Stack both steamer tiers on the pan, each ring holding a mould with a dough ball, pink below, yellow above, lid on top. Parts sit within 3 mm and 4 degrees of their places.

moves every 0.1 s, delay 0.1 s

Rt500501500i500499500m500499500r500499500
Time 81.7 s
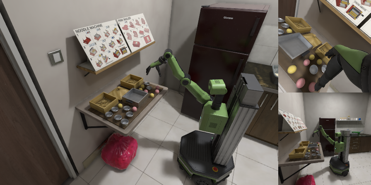C535 R532662552500600500405500531096t515488623i521606624m504606625r487607622e600671542

R498498503500500502500t500509501i500491501m500491500r500491500
R496495508501500504500t500512501i500487501m500488500r500488500
R492490514501500508500t500515501i500486501m500488500r500488500
R490485520502501512500t500513500i500488500m500488500r500488500
R488482525502501514500t500512500i500489500m500488500r500488500
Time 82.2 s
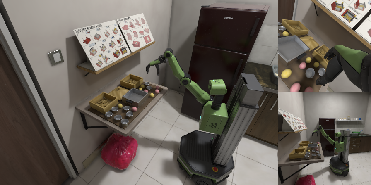C535 R529659556491600501405491531075t515502624i521590626m504593625r488593622e601670544

R488479528503501515500t500512500i500489500m500488500r500488500
R490478528504501515500t500512500i500488500m500488500r500488500
R492478527504501515500t500510500i500488500m500488500r500488500
R494482524503502512500t500509500i500494500m500488500r500489500
R496486518502501509500t500504500i500494500m500495500r500495500
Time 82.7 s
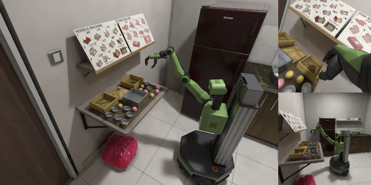C535 R523648571465593508412464532038t515520624i521572626m504574625r488574622e601671551

R499491510502501506500t500503500m500496500r500496500
R499497504t500499500i500498500m500499500
Rt500507499i500496499m500496499
Rt500503500i500499500m500499500
Rt500506499i500497499m500498499
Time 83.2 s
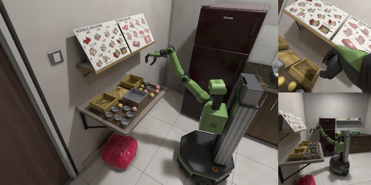C535 R522645575459590510415458532026t515526624i521567625m504567625r488568622e602672553

Rt500499500i500501500m500501500
hold
hold
Ri500501500
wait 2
Re495503501
hold
Re492505502
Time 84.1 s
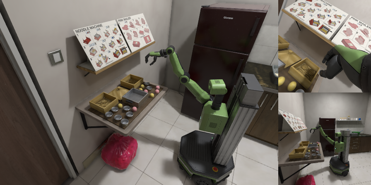C535 R522645575459590510415458532027t515526624i521568625m504568625r488568622e601672553

Re490506503
Re489506503
R500501500e488507504
Re489507504
Re491505503
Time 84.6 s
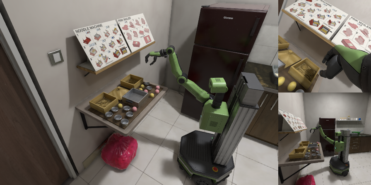C535 R522645575458590510415457532027t515526624i521568625m504568625r488568622e596675555

Re491504503
Re490504503
Re490504503
Re491504503
Re492503502
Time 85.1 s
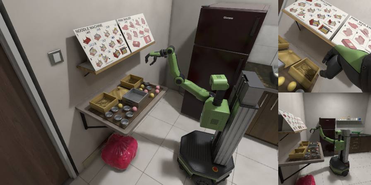C535 R522645575458590510415457532027t515526624i521568625m504568625r488568622e591678557

Re492503502
Re492503502
R500501499e492503502
Re493503502
Re494501502
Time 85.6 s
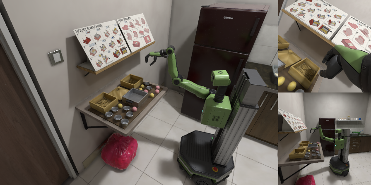C535 R522645575458590510415457532027t515526624i521568625m504568625r488568622e587680558

Re496500501
Re496499501
Re496500501
Re495500501
Re495501502
Re495501502
Re495501502
Re495501502
Re495501502
Re495501502
Re495501502
R500500500e497501501
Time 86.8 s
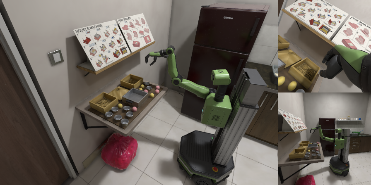C535 R522645575459590510415458532027t515526624i521568625m504568625r488568622e586680558

Re495501502
hold
hold
hold
R500500500
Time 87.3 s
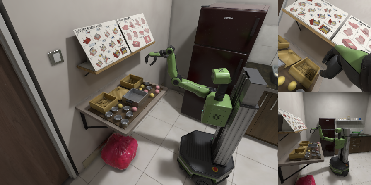C535 R522645575459590510415458532027t515526624i521568625m504568625r488568622e586680558

hold
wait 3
Re497501500
hold
Re497501500
R500502500e498502501
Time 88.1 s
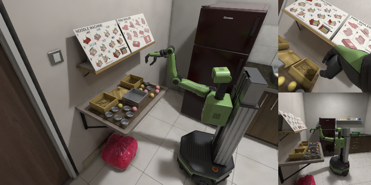C535 R522645575458590510415457532027t515526624i521568625m504568625r488568622e585680559

Re498501501
Re498501501
Re497501500
Re497501501
Re497501500
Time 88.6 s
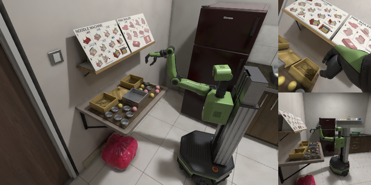C535 R522645575459590510415458532027t515526624i521568625m504568625r488568622e584681559

Re498501500
Re498500500
Re498500501
Re498500501
Re498500501
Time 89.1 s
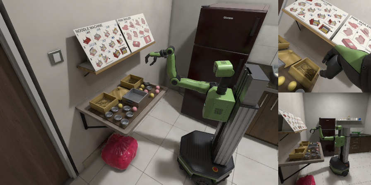C535 R522645575458590510415457532027t515526624i521568625m504568625r488568622e583681559

Re499500500
Re499500500
Re499500500
Re499500500
Re499499500
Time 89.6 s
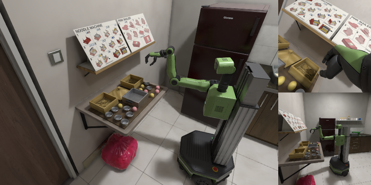C535 R522646575459590510415458532027t515526624i521568625m504568625r488568622e582682559

Re499499500
Re499499500
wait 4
Re499499500
hold
hold
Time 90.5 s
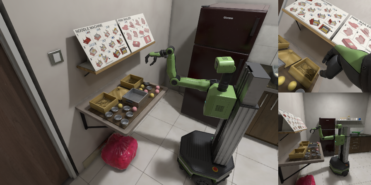C535 R522645575459590510415458532027t515526624i521568625m504568625r488568622e582682559

hold
hold
hold
hold
hold
hold
hold
hold
hold
hold
hold
R500501500
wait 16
R500499500
R500497500
R500494500e500493501
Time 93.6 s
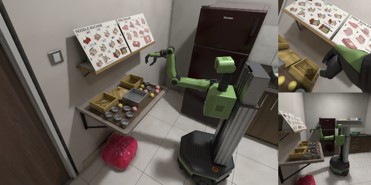C535 R522646575459590510415458532027t515526624i521568625m504568625r488568622e582682559

R500490500e500490500
R500486500e500487500
R500484500e500484500
R500481500e500481500
R500478499e500478500
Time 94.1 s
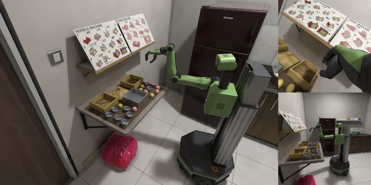C535 R522639575459590510415458532027t515526624i521568625m504568625r488568622e582676559

R501476499e500477500
R500477499e500477500
R500478500e500478500
R500480500e500480500
R500480500e500480500
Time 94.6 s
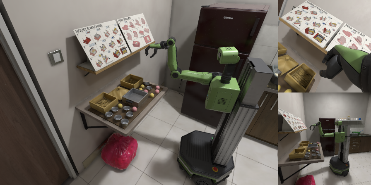C535 R522626575459590510415458532027t515526624i521568625m504568625r488568622e582663559

R500480500e500480500
R500481500e500481500
R500482500e500482500
R500482500e500482500
R500483500e500484500
